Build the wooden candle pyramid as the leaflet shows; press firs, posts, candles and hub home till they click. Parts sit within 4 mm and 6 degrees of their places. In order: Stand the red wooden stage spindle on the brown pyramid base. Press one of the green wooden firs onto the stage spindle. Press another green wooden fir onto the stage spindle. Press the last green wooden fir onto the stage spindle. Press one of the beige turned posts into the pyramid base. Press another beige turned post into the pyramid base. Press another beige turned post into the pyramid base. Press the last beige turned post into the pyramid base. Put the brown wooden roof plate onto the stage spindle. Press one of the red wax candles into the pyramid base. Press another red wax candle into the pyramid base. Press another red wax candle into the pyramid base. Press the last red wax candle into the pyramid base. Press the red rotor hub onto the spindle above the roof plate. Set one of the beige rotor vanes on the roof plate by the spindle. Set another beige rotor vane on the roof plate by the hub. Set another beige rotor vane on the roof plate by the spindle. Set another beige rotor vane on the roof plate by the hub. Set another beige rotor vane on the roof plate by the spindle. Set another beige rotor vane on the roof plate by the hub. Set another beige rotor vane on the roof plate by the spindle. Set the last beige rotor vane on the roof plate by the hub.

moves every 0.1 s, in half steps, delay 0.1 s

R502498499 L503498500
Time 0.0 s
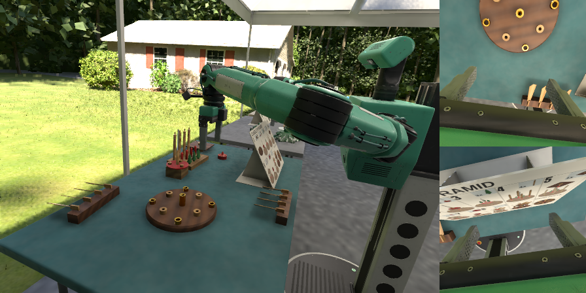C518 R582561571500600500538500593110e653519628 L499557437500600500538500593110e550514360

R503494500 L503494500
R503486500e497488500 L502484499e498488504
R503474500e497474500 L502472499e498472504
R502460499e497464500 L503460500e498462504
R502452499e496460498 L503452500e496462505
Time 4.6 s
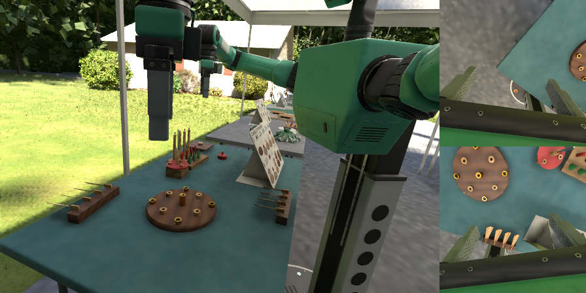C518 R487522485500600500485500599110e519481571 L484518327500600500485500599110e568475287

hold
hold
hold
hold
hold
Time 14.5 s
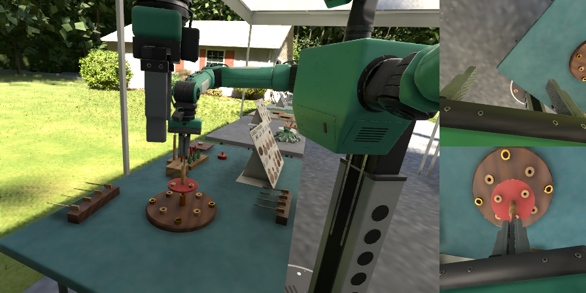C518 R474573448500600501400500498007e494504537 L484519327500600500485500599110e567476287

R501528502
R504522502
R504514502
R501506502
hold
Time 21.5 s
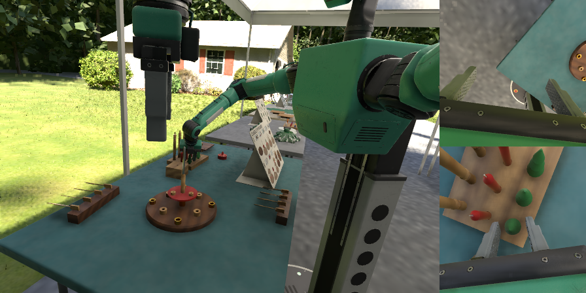C518 R469616554495590543599500511040e533518581 L483519327501600500485500599110e567475287

hold
hold
hold
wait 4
R500482500
R502464499
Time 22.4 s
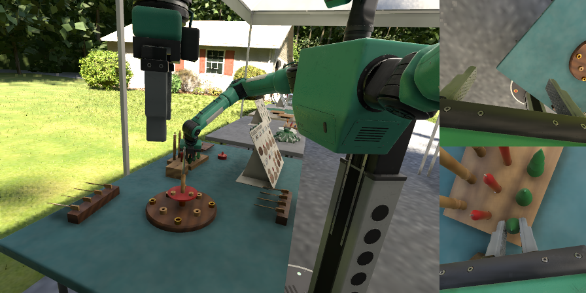C518 R470616554495590543599500511020e532517581 L483519327501600500485500599110e567475287

R501454492
R502454479500498500500
R502456452500496500500
R504460423500494500500
R510462404502490499500e460504472
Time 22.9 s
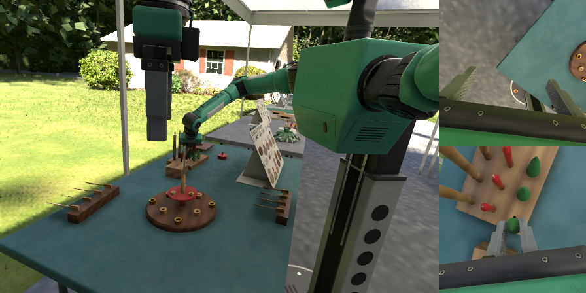C518 R470606549494590542599500513020e533515582 L484519327501600500485500599110e567475287

R517464400502486499500e459504470
R521466399500482500500e462504471
R527468400498478501500e461506466
R532470401500474500500e460506465
R535472401500470500500e458506461
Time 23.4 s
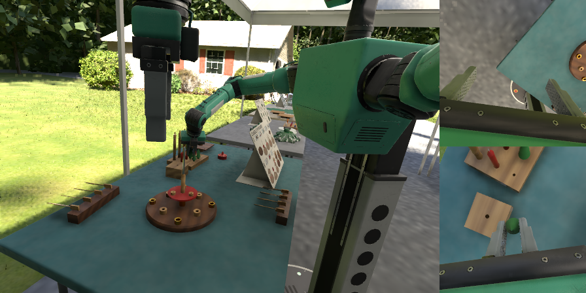C518 R474596521488590541596500527020e523515575 L483519327501600500485500599110e567475287

R537474400500466500500e457508457
R538476402500464500500e458510454
R537478400497462500500e456508448
R536482398497460500500e454510442
R532484396500460500500e451512434
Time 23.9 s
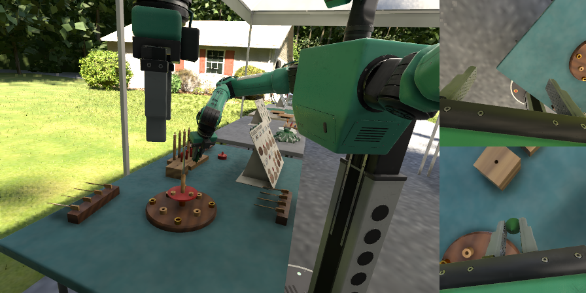C518 R483590494475590535582500557020e512517563 L484519327501600500485500599110e567476287

R525488394500460500500e450512423
R515494391499462498500e451510417
R503500390499468498500e455514412
R491504394498474501500e461514410
R481510398498480501500e466512411
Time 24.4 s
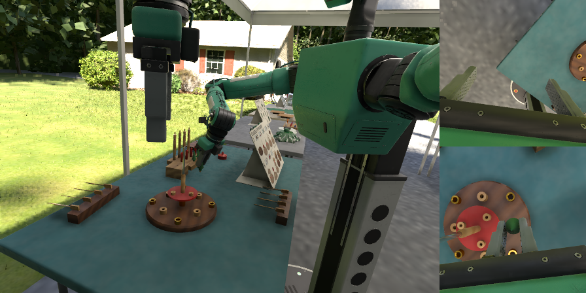C518 R488588464466591524557500582020e499521541 L484519327501600500485500599110e567476287

R477516413498486501500e476514421
R477520433498492501500e485514437
R484528464e494516465
R495532489e501516487
R501520502
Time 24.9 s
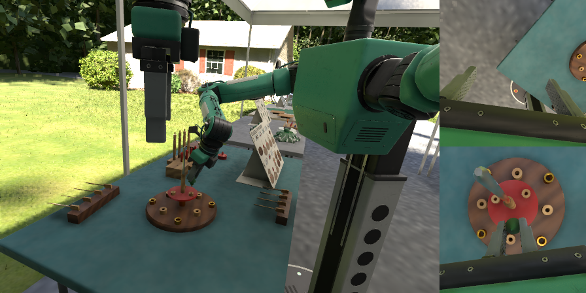C518 R482593444463591520548500588020e493524522 L483519326501600500485500599110e567476287

hold
hold
hold
hold
hold
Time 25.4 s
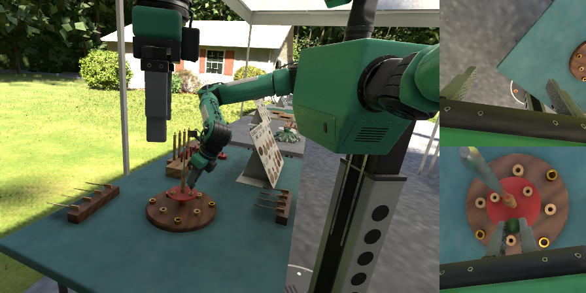C518 R482596443462591520548501588020e494526522 L484519326500600500485500599110e567476287

R501500504
hold
hold
hold
R501504504503500498500
R501512504507500495500
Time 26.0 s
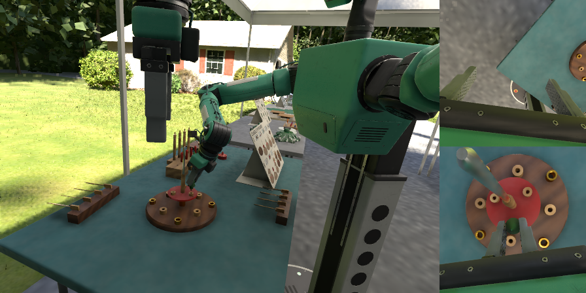C518 R482596444463591520548500588020e494526522 L484519327501600500485500599110e567476287

R501514504
R502514503
R502512503
R501514502
R500516503
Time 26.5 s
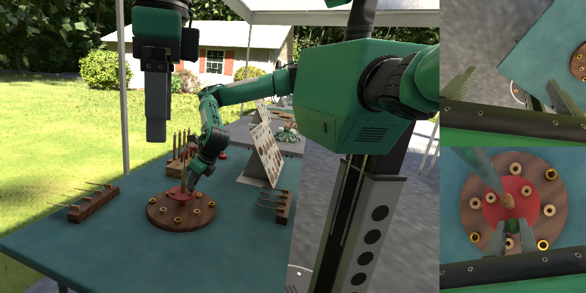C518 R482600444464591522548497588020e494528521 L484519327501600500485500599110e567476287

R500516503
R498516504
R498512504
R499508506
R501502504
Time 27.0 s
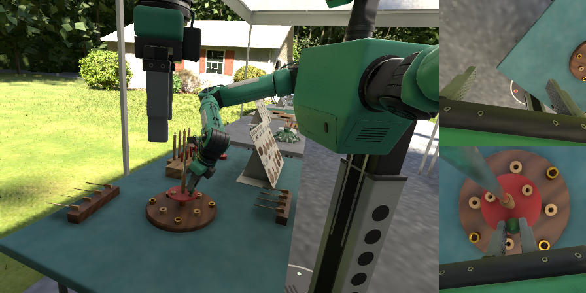C518 R482602444464590523548497588020e494529521 L484519326500600500485500599110e567475287

R501498504
R502494503
R502492503
hold
hold
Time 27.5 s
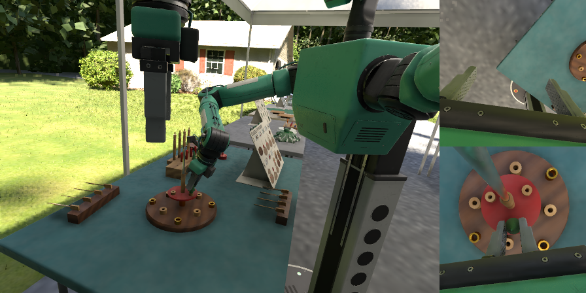C518 R482601444464591522548497588020e494529521 L483519327501600500485500599110e567476287

hold
hold
R501498502499500498514
hold
hold
R502498503
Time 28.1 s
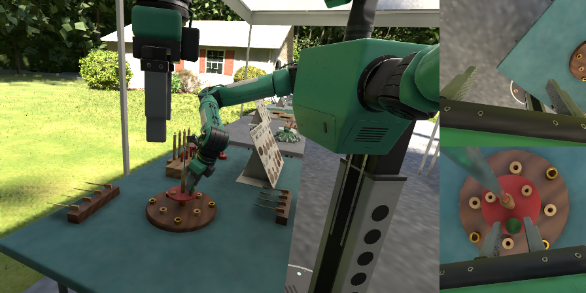C518 R482601444465591522548497588034e494528521 L484519327500600500485500599110e567476287

R504494502
R509478499
R517460493e491480491
R522446489e489474488
R523444491500500500506e490474490
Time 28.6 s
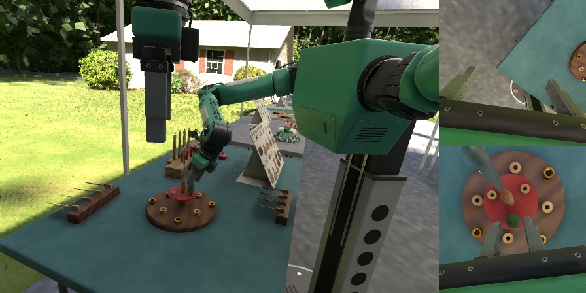C518 R484595443465591522548497588034e494526521 L484519327501600500485500599110e567476287

R520454508500496500500e496478508
R512466531500492500500
R504476564501484502500
R501484588501478502500
R502490602500474500500e539468617
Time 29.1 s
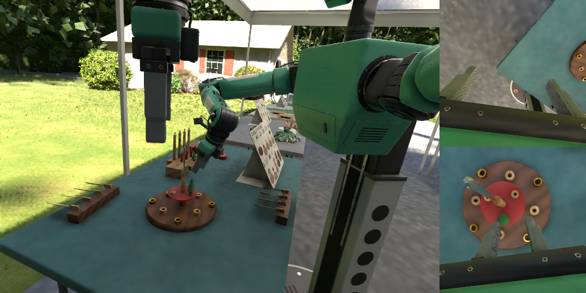C518 R487585451463591519540497592040e494520528 L483519326501600500485500599110e567476287

R498492607498472501500e553462627
R499496606498470501500e568466626
R499498606500466500500e582466626
R499502606500462500500e598468624
R501506605500460500500e610472613
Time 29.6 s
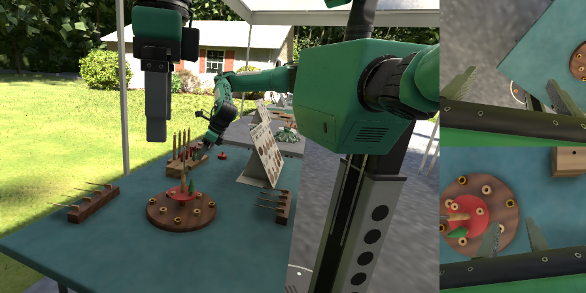C518 R487584479459591506511498599040e510511562 L484519327501600500485500599110e567476287

R499512606500456500500e620470603
R499516602500454500500
R496516601500454503500
R494518602500456503500
R495518604500462500500
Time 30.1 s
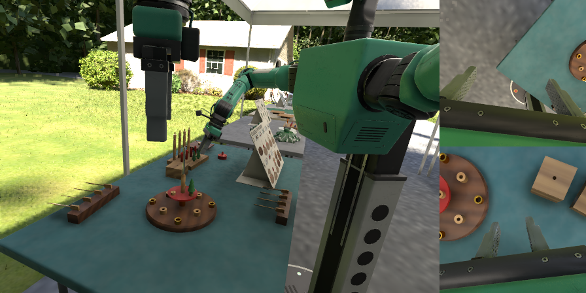C518 R486588508460591488470499595040e543503589 L484519327501600500485500599110e567476287

R493514603500466500500
R493512603500468500500
R493512603500470500500
R491512605500472500500
R490510603500474500500
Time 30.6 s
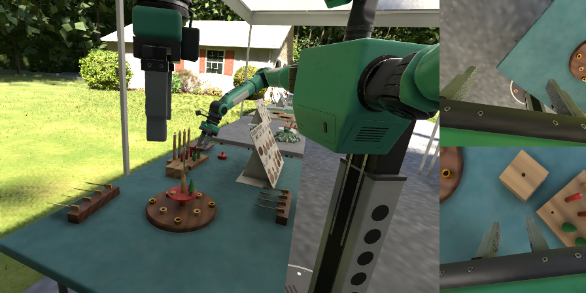C518 R484592536465591476443500582040e568500598 L484519327501600500485500599110e567476287

R491510605500474500500
R492510602501476502500
R489510599501478502500
R489512589500480500500
R491518560500486500500
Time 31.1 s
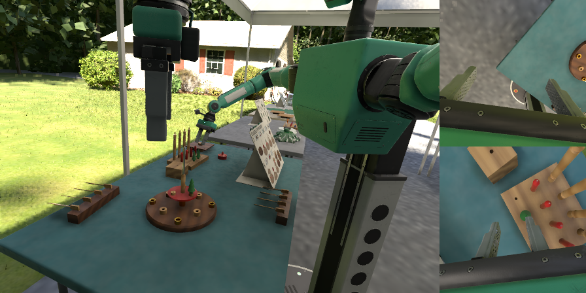C518 R481595564471591469426500568040e575499599 L484519327501600500485500599110e567475287

R492524533502492499500
R491530509502496499500
R493530493
R497520490
R501506494501500502500
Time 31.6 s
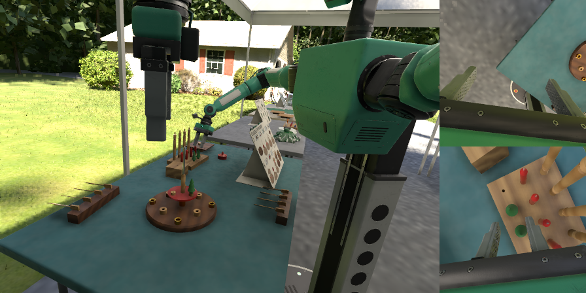C518 R478603570474591467422500563040e569500598 L483519327501600500485500599110e567475287

hold
hold
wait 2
R500498497
R501498494
hold
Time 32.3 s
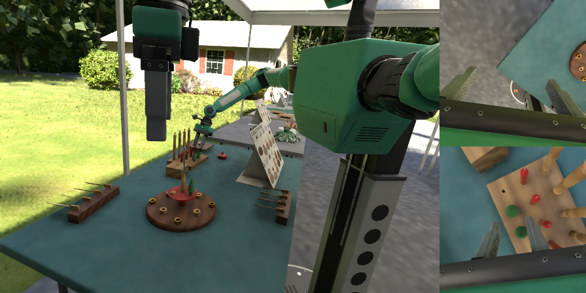C518 R478603569473591468422500563040e568500598 L483519327501600500485500599110e567475287

hold
hold
R500510493
R495524486
R491532484
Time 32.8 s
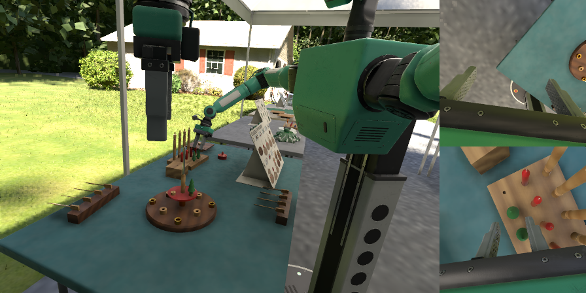C518 R478605568473591468422500563040e567500598 L484519327500600500485500599110e567475287

R490534485
R492534486
R494530487
R495524489
R496518491
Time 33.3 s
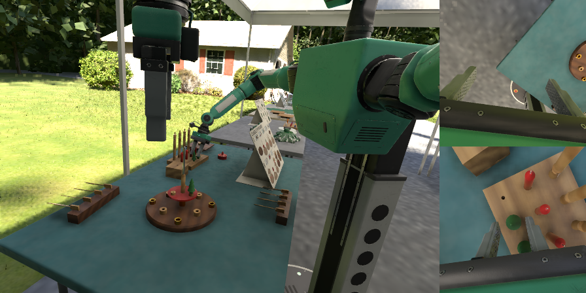C518 R475614565473591468422500563040e559503595 L483519327501600500485500599110e567475287

R499510496
hold
hold
R502496499500500500460
hold
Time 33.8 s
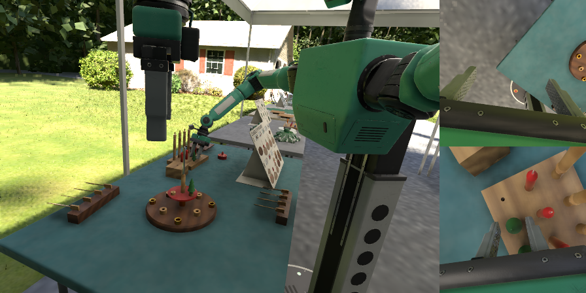C518 R474616564473591468422500563040e557505595 L484519327501600500485500599110e567475287

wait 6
R503498500
hold
hold
hold
R503482500
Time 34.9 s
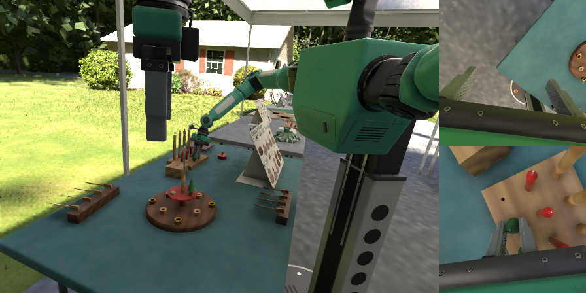C518 R474616564473591468422500563020e557504595 L483519327501600500485500599110e567475287

R502464499
R503456493500498500500
R502456482498496501500
R502464454500492500500
R502470427500488500500
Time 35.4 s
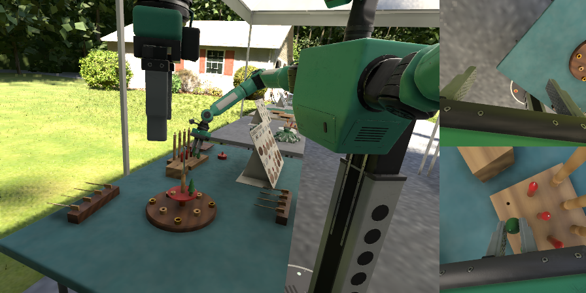C518 R475608561474591467421500562020e561502596 L484519327501600500485500599110e567475287

R503472407500484500500
R502472400500480500500
R504474399500476500500
R505474396498474501500e452502485
R506476398498470501500e447498481
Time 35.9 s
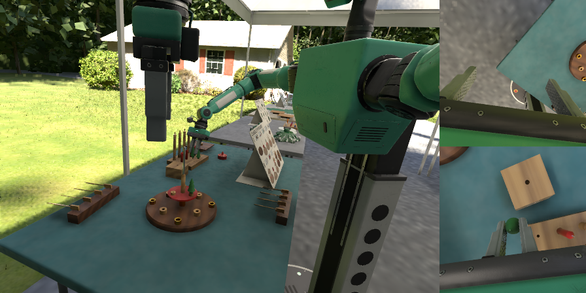C518 R475601536480591463411500546020e556503595 L483519327501600500485500599110e567475287

R506474398500464500500
R507476399500454500500
R504474399500448500500
R501476401500450500500
R501478398500454500500e419504452
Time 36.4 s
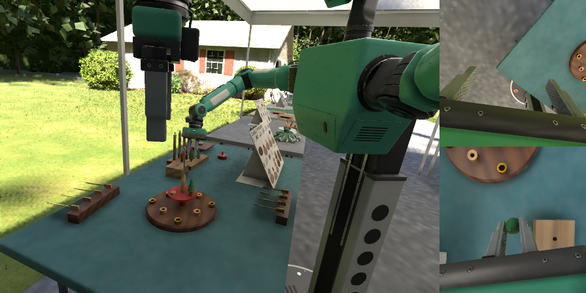C518 R475595508496591458400500508020e541504588 L483519327501600500485500599110e567475287

R501482398497462500500e421504448
R500486400497472500500e423502444
R501488398500480500500e428506441
R500488400500484500500e429504435
R501494398500488500500e432506433
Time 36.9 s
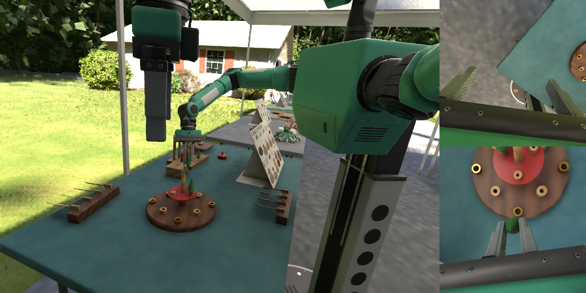C518 R475591480509591459402500479020e521505574 L483519327501600500485500599110e567476287

R500498404500490500500e438514431
R499500420498492501500e451514439
R500508441498494501500e465508454
R501518467e477510467
R504524488e489520481
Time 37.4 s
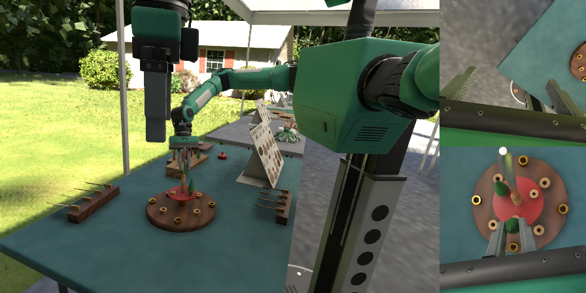C518 R474592458513590459404500471020e506507558 L484519327501600500485500599110e567475287

R502516499e496516491
Re499504498
hold
hold
R502506499503500500500
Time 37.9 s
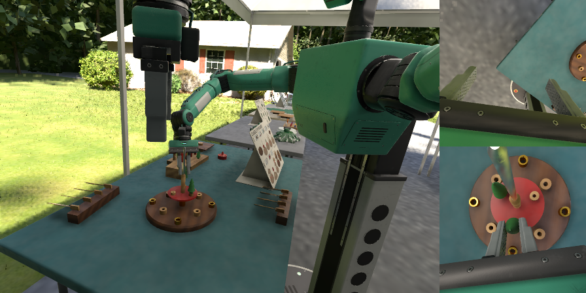C518 R474595458512590459404500471020e505509556 L484519327501600500485500599110e567476287

R503514498504500499500
R503514498
R502510499
R503510500
R503510500
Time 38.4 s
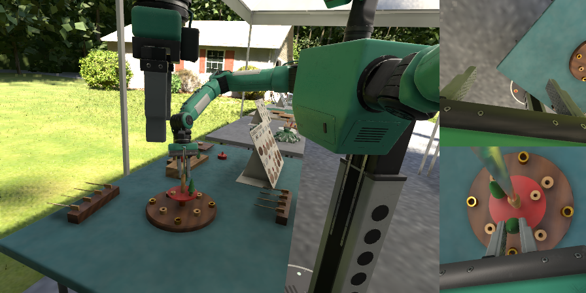C518 R474599457513591461404501471020e504510554 L483519327501600500485500599110e567476287

R503510500
R503512500
R502514499
R502514499
hold
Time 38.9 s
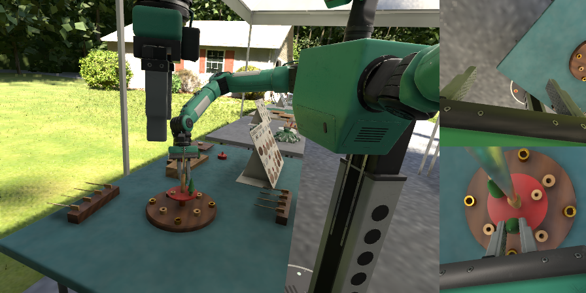C518 R474601457513591461404501471020e504511554 L484519327500600500485500599110e567476287

hold
R503506498
R502502499
R503496500
R503492500
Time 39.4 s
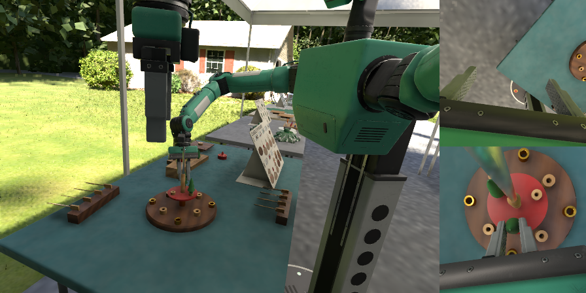C518 R474601457513591461404501471020e504512554 L483519327501600500485500599110e567476287

hold
hold
hold
R501496502
hold
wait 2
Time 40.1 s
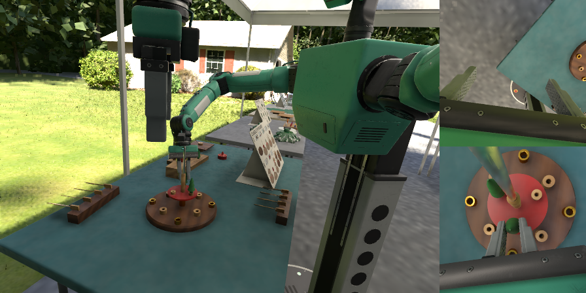C518 R474600457513591461404501471020e504511554 L484519327501600500485500599110e567476287

hold
R503498500500500500514
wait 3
R502496503
R500478510
R496460518
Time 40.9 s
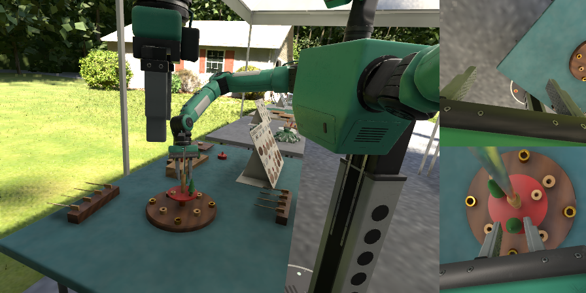C518 R474600457513591461404501471034e504511554 L483519327501600500485500599110e567476287

R495448523e508468519
R494444529500500500506e510470517
R497452537500502500500
R500466549500506500500
R505482573500514500500
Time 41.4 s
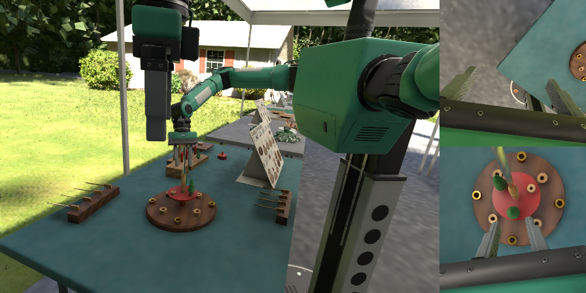C518 R473588464513591461404501472040e508504561 L483519327500600500485500599110e567475287

R507492593500522500500
R510498603500530500500e572492569
R510502603500536500500e576490566
R510504601500544500500e581494562
R513508604500550500500e585494557
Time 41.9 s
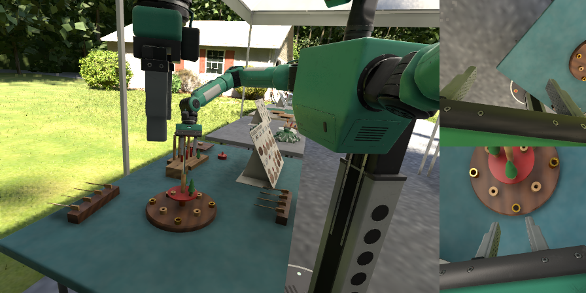C518 R474586488503591459400501494040e526502578 L484519327500600500485500599110e567475287

R513510604500550500500e590496554
R514510603501546502500e586496544
R515512604501538502500e583498537
R515510604500530500500e575496530
R514510603500522500500
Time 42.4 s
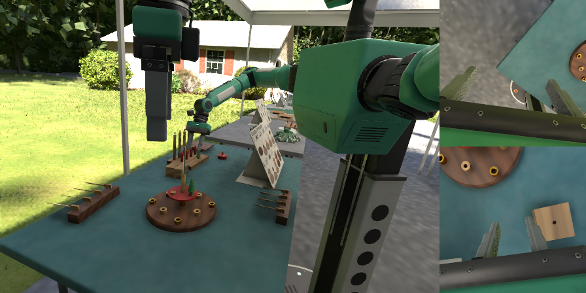C518 R478589516485591461407500537040e550501593 L484519327501600500485500599110e567476287

R513508604500518500500
R513508604500514500500
R513510604501514502500
R514510603501512502500
R514510603500512500500
